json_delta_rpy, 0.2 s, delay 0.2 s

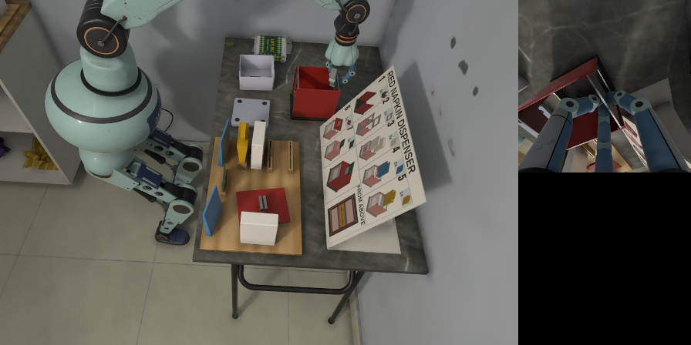R 601 69 121, 4 0 -100, 55 -84 2, 0, tips 0 -8 146, 8 5 147, -6 2 146. Base. Camera 373 -838 901, 1 57 -82, 100 5 4

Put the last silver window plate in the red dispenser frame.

{"arm": {"grip": 0.03, "thumb": {"thumb_x": 0.0, "thumb_y": -5.6, "thumb_z": 1.2}, "index": {"index_x": 7.4, "index_y": 4.1, "index_z": 2.3}, "middle": {"middle_x": -6.4, "middle_y": 3.9, "middle_z": 2.1}}}
